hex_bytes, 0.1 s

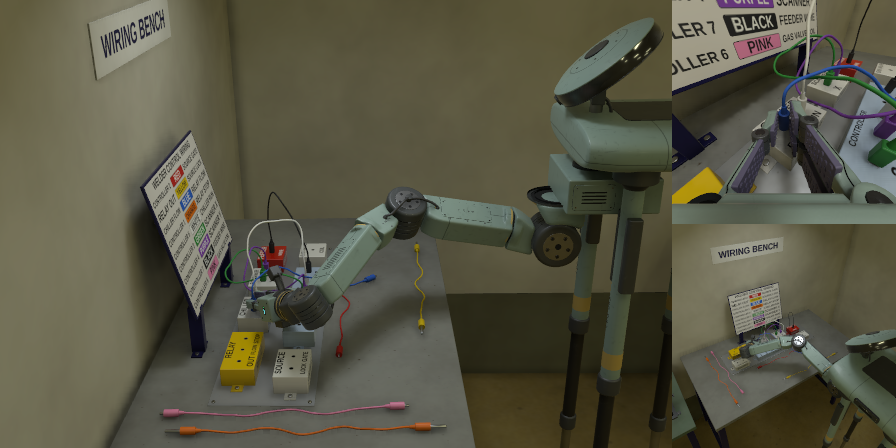R -206 805 1544, -54 34 77, 82 0 57, 14. Base. Camera 877, -1 37 93, 100 3 0

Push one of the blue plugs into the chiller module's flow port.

7E9800807800800800FFF800800800
